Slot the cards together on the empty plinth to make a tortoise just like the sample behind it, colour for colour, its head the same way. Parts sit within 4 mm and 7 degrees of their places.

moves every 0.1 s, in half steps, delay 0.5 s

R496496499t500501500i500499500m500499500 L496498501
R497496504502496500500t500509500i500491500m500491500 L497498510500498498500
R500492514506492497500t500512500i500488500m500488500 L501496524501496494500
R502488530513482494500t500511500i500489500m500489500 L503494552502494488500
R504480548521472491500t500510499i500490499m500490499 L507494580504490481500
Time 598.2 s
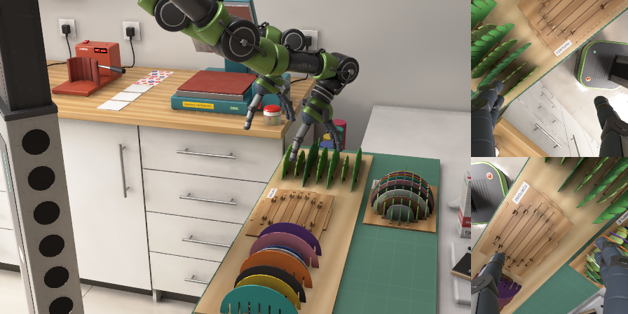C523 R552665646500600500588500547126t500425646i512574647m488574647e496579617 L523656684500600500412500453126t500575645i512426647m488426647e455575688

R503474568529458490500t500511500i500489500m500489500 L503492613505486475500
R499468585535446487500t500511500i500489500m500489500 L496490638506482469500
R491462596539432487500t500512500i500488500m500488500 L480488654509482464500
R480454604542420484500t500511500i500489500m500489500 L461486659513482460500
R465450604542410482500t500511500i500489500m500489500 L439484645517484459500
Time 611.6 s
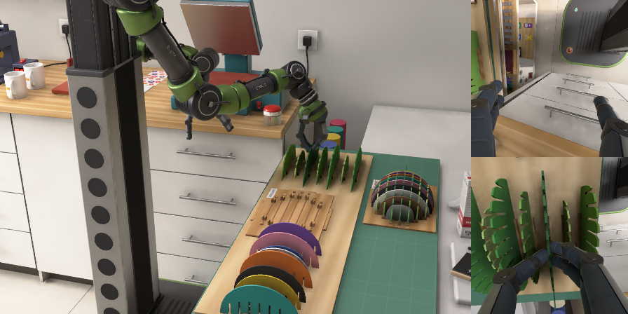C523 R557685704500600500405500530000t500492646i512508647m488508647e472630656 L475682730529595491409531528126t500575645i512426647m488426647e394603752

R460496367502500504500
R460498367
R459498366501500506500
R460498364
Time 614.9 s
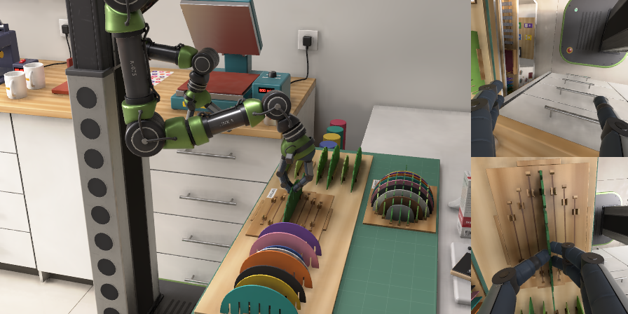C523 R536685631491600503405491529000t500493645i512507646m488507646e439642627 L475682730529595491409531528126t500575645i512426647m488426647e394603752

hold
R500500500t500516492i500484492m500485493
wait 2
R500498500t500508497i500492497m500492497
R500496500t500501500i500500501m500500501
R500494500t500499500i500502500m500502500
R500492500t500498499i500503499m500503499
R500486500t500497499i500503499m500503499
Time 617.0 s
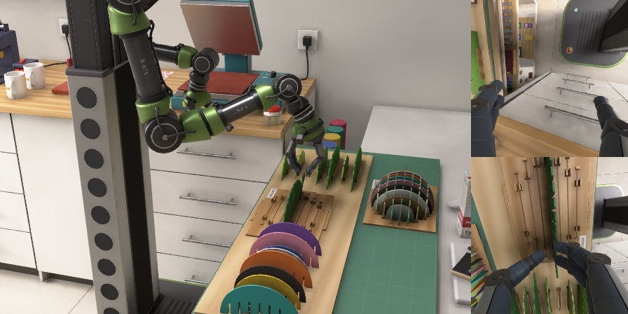C523 R547677649493600502405493529012t500485645i512514647m488514647e453640631 L475682730529595491409531528126t500575645i512426647m488426647e394603752

R567506626
R566506625499500494500
R564506621499500494500
R553504603
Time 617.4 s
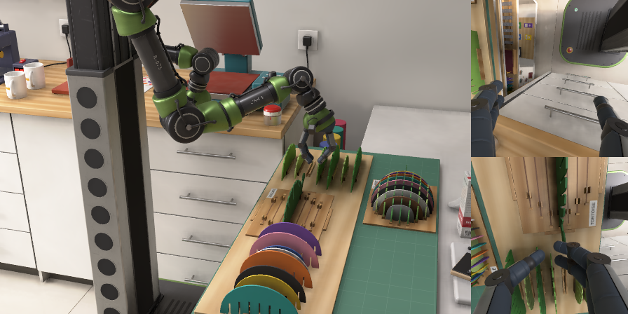C523 R557678669495600501405495530012t500485645i512514647m488514647e465636640 L475682730529595491409531528126t500575645i512426647m488426647e394603752

R540502580501500496500
R525500549
hold
hold
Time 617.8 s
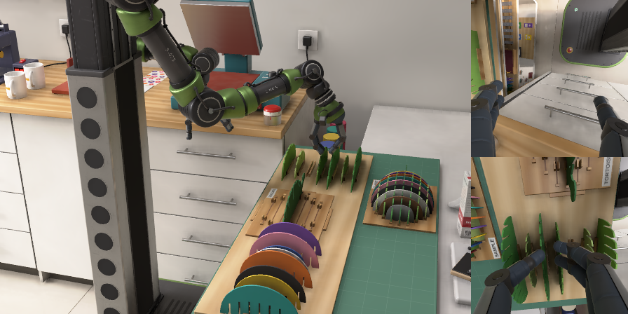C523 R568680689498600500405498530012t500485645i512514647m488514647e478628651 L475682730529595491409531528126t500575645i512426647m488426647e394603752

hold
hold
hold
hold
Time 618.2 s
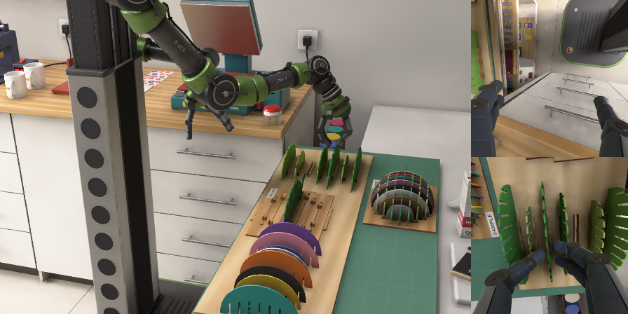C523 R574680699499600500405499530012t500485645i512514647m488514647e484622658 L476682730529595491409531528126t500575645i512426647m488426647e394603752

hold
R497498498
hold
hold
hold
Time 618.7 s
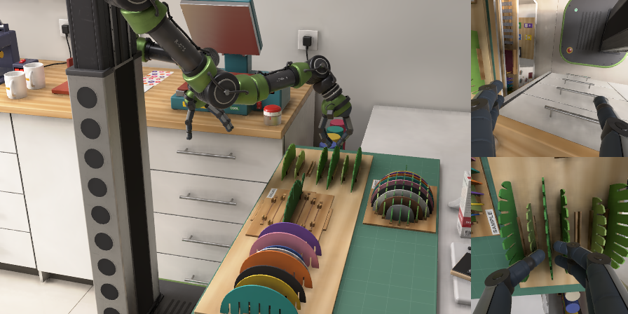C523 R574680699500600500405499530012t500485645i512514647m488514647e484622658 L475682730529595491409531528126t500575645i512426647m488426647e394603752

R497512498
R498526496498500499500
R498536496
R498534496
R498522499
R498512499501498498500
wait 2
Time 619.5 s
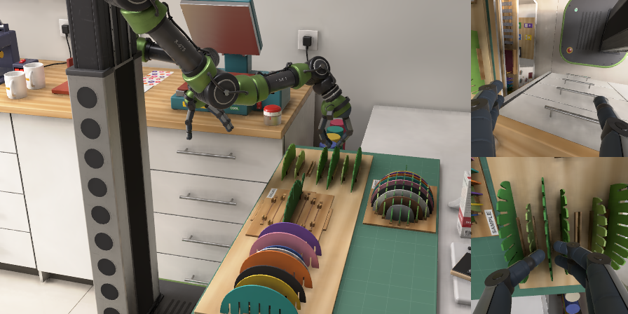C523 R573683699500600500405500530012t500485645i512514647m488514647e484622658 L475682730529595491409531528126t500575645i512426647m488426647e394603752

hold
Rt500504500i500495500m500495500
R500498497t500505500
Ri500494500m500494500
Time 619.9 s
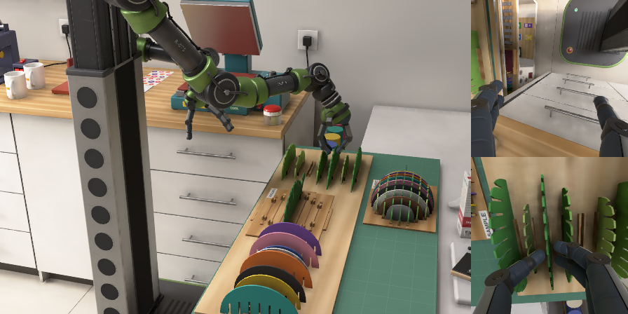C523 R574686699500600500404500529012t500485645i512514647m488514647e484622658 L475682730529595491409531528126t500575645i512426647m488426647e394603752

Rt500505500i500494500m500494500
Rt500505500i500494500m500494500
R498496499t500501500i500498500m500498500
R498486499t500506497i500494497m500495497
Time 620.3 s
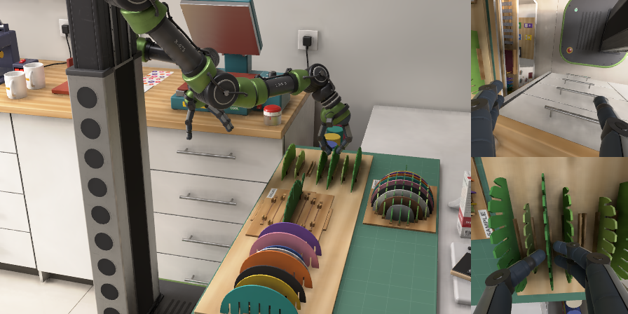C523 R574686699500600500404500529007t500488645i512512647m488511647e484622658 L475682730529595491409531528126t500575645i512426647m488426647e394603752

R498470499t500514492i500489494m500489494
R495440494t500519489i500486492m500486492
R486414485t500517490
R467406460498502496500t500517491i500485493m500486493
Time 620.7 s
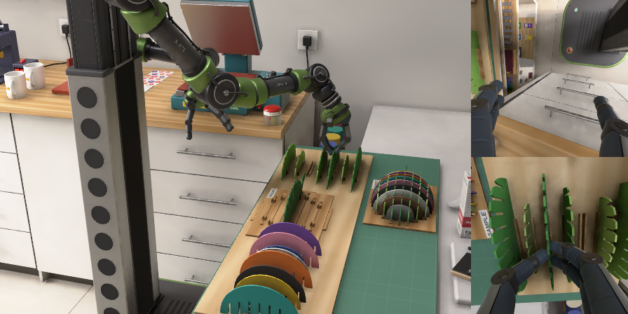C523 R574686699500600500404500529000t500490646i512508648m488507648e484622658 L475682730529595491409531528126t500575645i512426647m488426647e394603752

R447410435498502493500t500516492
R426434406497500490500
R414454392496500489500
R407470382496500489500
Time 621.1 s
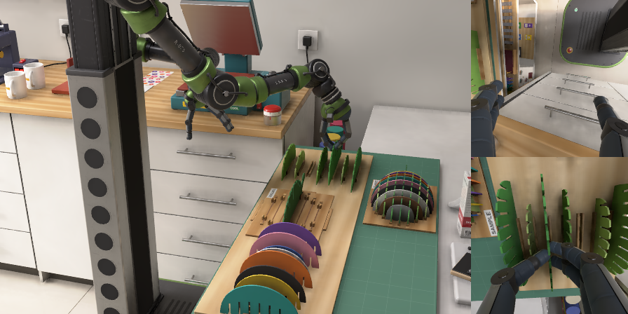C523 R573679698500600500404501529000t500493644i512507646m488507646e483623657 L476682730529595491409531528126t500575645i512426647m488426647e394603752

R405476380494500488500
R405478380495500486500
R405478380495500486500
R403478379495500486500
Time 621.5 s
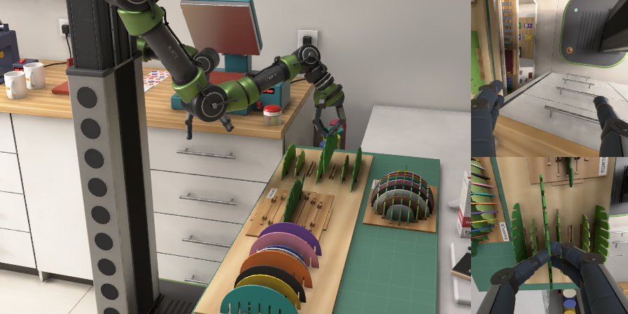C523 R564667687505600499405505529000t500492644i512507646m488506646e472632649 L475682730529595491409531528126t500575645i512426647m488426647e394603752

R403478379494502488500
R405480380494502488500
R407484382494500488500
R410504387496500489500
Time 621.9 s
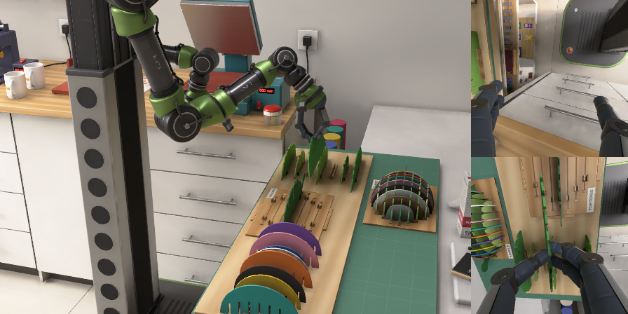C523 R550664668513599497405513529000t500492644i512507646m488506646e454640637 L475682730529595491409531528126t500575645i512426647m488426647e394603751

R417530394496500489500
R436570422
R459602449
R478608476498500496500
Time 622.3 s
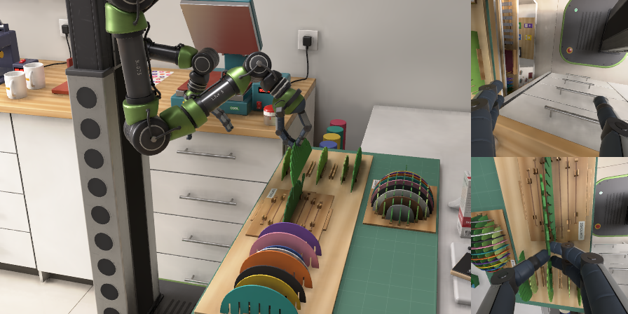C523 R535661649520598494406520529000t500492644i512507646m488506646e435642626 L475682730529595491409531528126t500575645i512426647m488426647e394603751

R490594490
R497562498
R500532500500500500500 L500500500
hold
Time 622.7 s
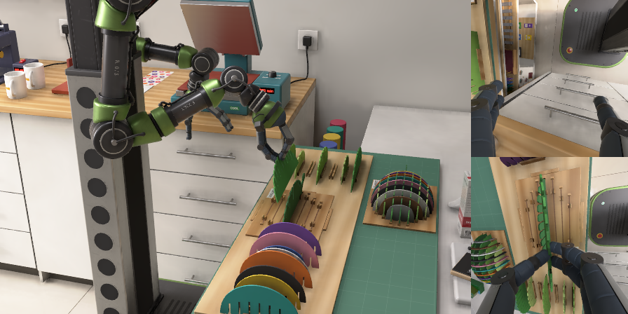C523 R525668636524597493408525529000t500492644i512507646m488506646e415640620 L475681730529595491409531528126t500575645i512426647m488426647e394603752

hold
hold
hold
hold
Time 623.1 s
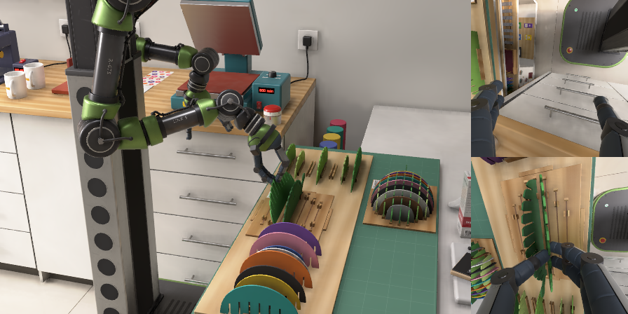C523 R523681634525596492408526528000t500492644i512507646m488506646e411639619 L475681730529595491409531528126t500575645i512426647m488426647e394603752

hold
R502500501
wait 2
R500504503500498500500
R499508502
R499512502
R499514502500498500500
R500516500
R503516500i500484492
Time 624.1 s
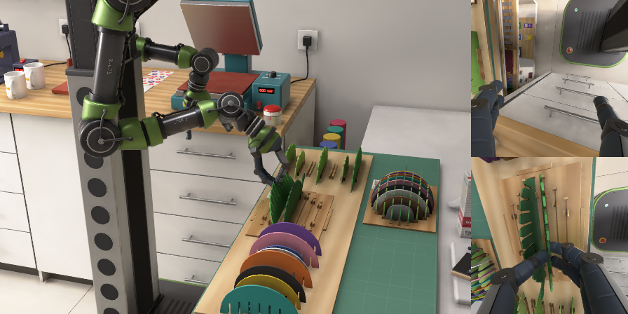C523 R524681634525597493408526529000t500492644i512507646m488506646e411639619 L475682730529595491409531528126t500575645i512426647m488426647e394603752

R512510497
R523504493
R530500490
R533500490
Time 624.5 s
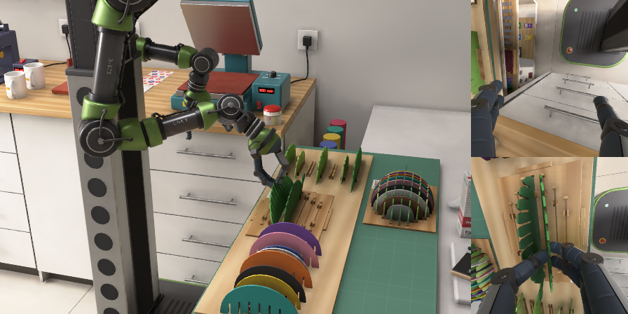C523 R523683635525597493407526528000t500492644i512507646m488506646e411639619 L475682730529595491409531528126t500575645i512426647m488426647e394603752

R524500491
hold
R507500498498500499500
hold
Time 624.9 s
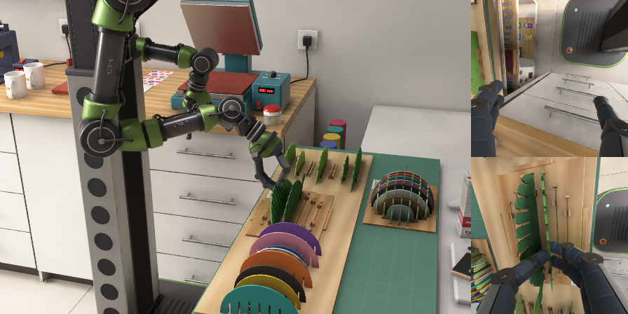C523 R525684634525597493407526527000t500492644i512507646m488506646e413639620 L475681730529595491409531528126t500575645i512426647m488426647e394603752

hold
hold
R500498500500500500500t500513494i500488495m500490496
R500496500t500504498i500496498m500496498
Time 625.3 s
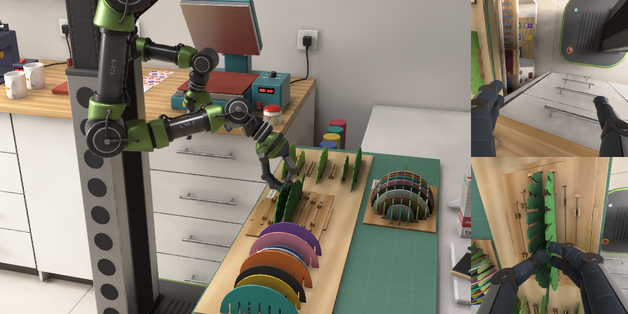C523 R529684633525597493407526527000t500492645i512506646m488506646e415640622 L475682730529595491409531528126t500575645i512426647m488426647e394603752

Rt500499500i500501500m500501500
R500494500t500498500i500502500m500502500
R497486500t500497500i500503500m500504500
R496476505t500497500i500504500m500504500
R505462516500500503500t500496500i500505500m500505500
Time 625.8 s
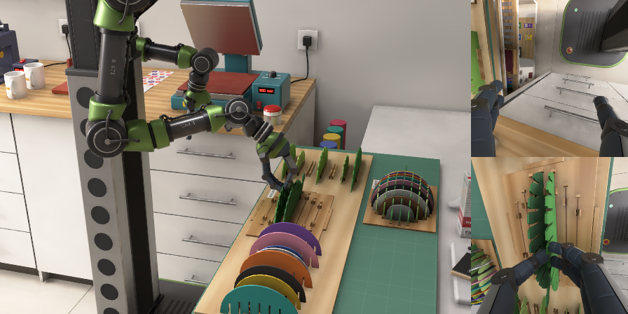C523 R529684633525597492407526527000t500491645i512507646m488506646e415640622 L475682730529595491409531528126t500575645i512426647m488426647e394603752

R521454536502500504500i500505500m500504500
R549464557502500507500m500503500
R575480577503500510500
R595496590504502511500
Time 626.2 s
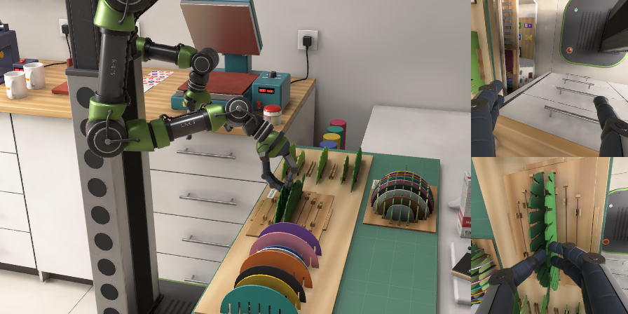C523 R529683633525597492407526527004t500488645i512509646m488509646e415640622 L475682730529595491409531528126t500575645i512426647m488426647e394603752

R603502596504502511500
R605506597504500511500
R603506599504500511500
R603504596504500511500
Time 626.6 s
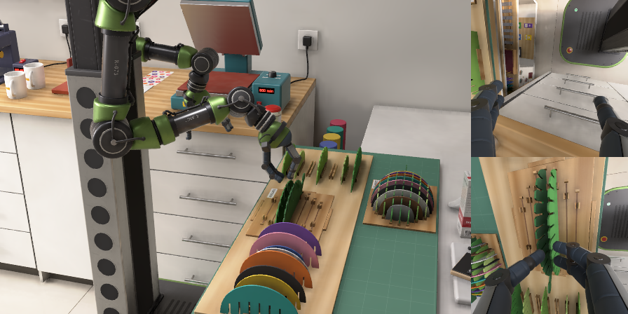C523 R532677639523597493407524527012t500485645i512514646m488513646e425641623 L475681730530595491409531528126t500575645i512426647m488426647e394603752

R602504597504500511500
R603504596504502511500
R605504597504500511500
R603504596504502511500
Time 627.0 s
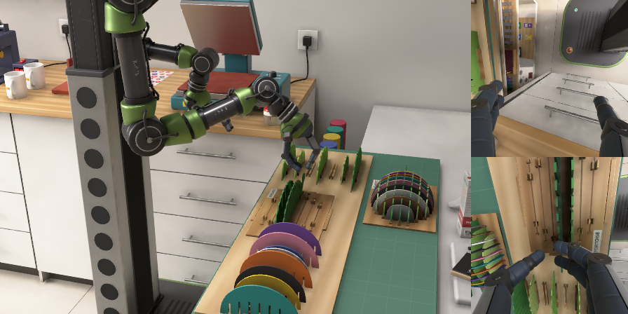C523 R548678653517598495406518528013t500485645i512514646m488514646e446641631 L475682730529595491409531528126t500575645i512426647m488426647e394603752

R603504596504500511500
R601504595504500511500
R598504592504500511500
R584502578504500508500
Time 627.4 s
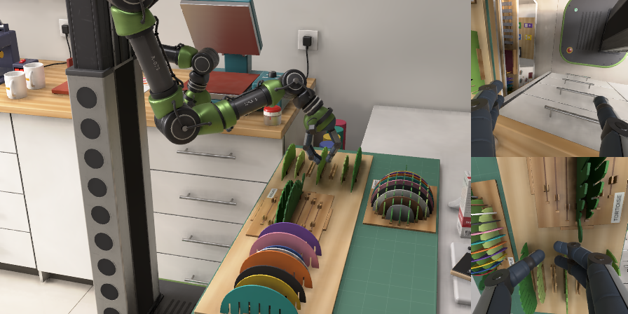C523 R564679669510599496405511529013t500485645i512514646m488514646e467635641 L475682730529595491409531528126t500575645i512426647m488426647e394603752

R562500560504500505500
R538498536503500502500
hold
hold
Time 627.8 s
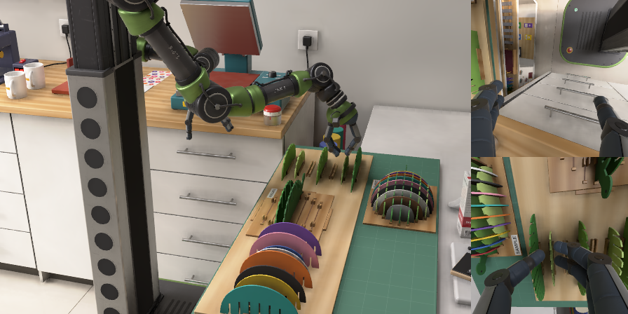C523 R581680684504600498405504529013t500485645i512514646m488514646e487622653 L475682730529595491409531528126t500575645i512426647m488426647e394603752

hold
hold
hold
hold
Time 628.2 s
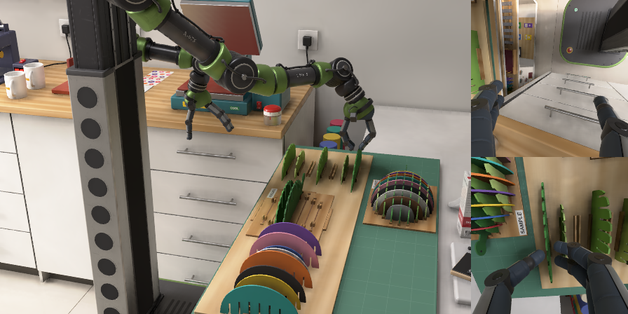C523 R591680693500600500404500530013t500485645i512514646m488514646e499609660 L476682730529595491409531528126t500575645i512426647m488426647e394603752

hold
R497498498
R494498498
hold
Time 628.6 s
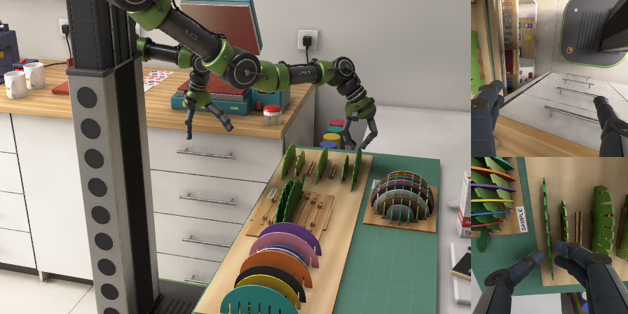C523 R591680694500600500404500530013t500485645i512514646m488514646e499609660 L475682730529595491409531528126t500575645i512426647m488426647e394603752

hold
hold
hold
R498512496
R498524496
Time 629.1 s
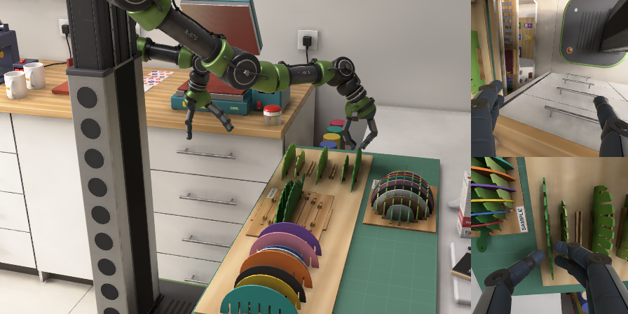C523 R591680694500600500405500530013t500485645i512514646m488514646e498610660 L475682730529595491409531528126t500575645i512426647m488426647e394603752

R498532496
R497532498
R498522499500500500500
hold
hold
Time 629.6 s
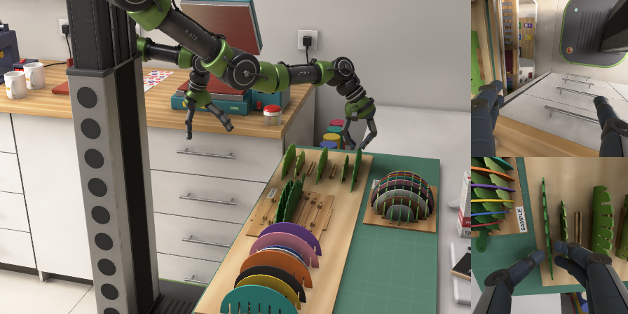C523 R591681694500600500404500530013t500485645i512514646m488514646e499609660 L475682730529595491409531528126t500575645i512426647m488426647e394603752

hold
hold
Rt500504500i500497500m500497500
R500498497i500496500m500496500
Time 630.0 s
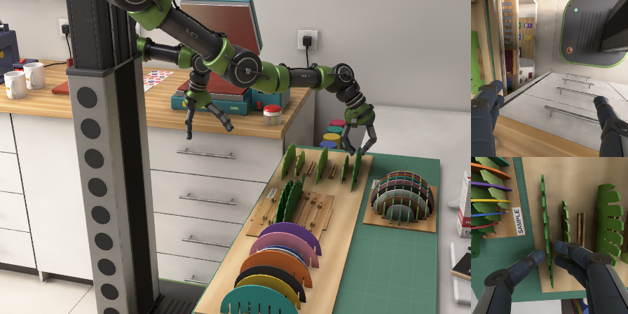C523 R591686693500600500404500530013t500485645i512514646m488514646e500607660 L475682730529595491409531528126t500575645i512426647m488426647e394603752

Rt500505500i500496500
Rt500505500i500496500m500496500
Rt500505500i500496500m500496500
R498496499t500505500i500496500m500496500
R498486499t500499500i500495500m500501500
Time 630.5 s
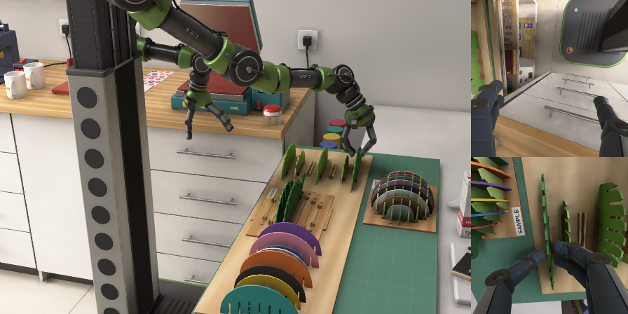C523 R591686693500600500404500530008t500487645i512513646m488512646e500607660 L475682730529595491409531528126t500575645i512426647m488426647e394603752

R498468499t500504498i500497499m500497499
R497440498t500511494i500492496m500492496
R495414494t500519490i500488493m500487494
R479400474500500503500t500518490i500487493m500486494
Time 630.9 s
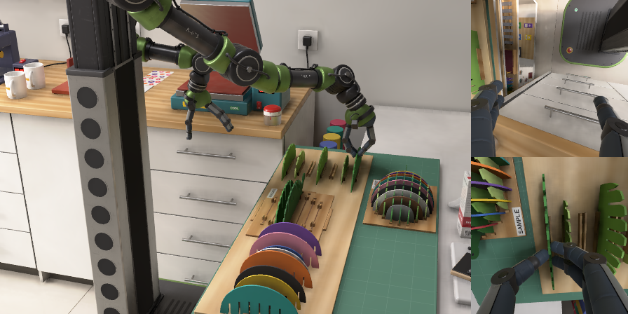C523 R591686693500600500404500530000t500491646i512509647m488509647e500607660 L475682730529595491409531528126t500575645i512426647m488426647e394603752

R463402449501500506500
R442434421503500510500
R428470400503500512500t500516492m500487494
R419502386505500514500
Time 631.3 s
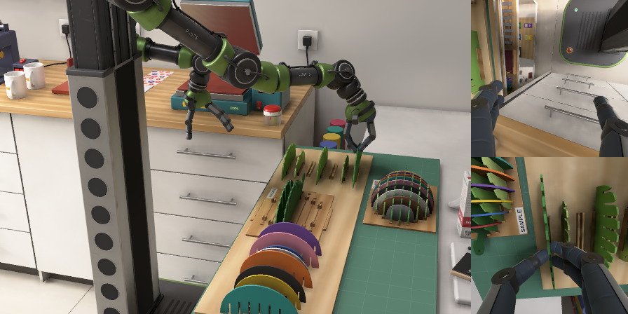C523 R591679693500600500405500530000t500493645i512508646m488508646e498610659 L475682730529595491409531528126t500575645i512426647m488426647e394603752

R415518380505500514500
R413524379504500515500
R414528382504500515500
R414528382504500515500
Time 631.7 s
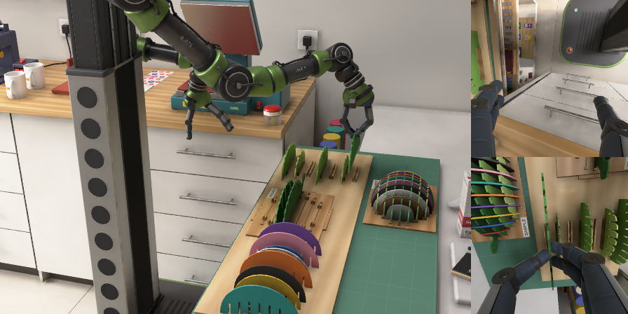C523 R584667684497600501405497530000t500493644i512508646m488508646e491619652 L475682730529595491409531528126t500575645i512426647m488426647e394603752

R414528382503500512500
R414528382503500512500
R414528382503500512500
R415528383504500515500
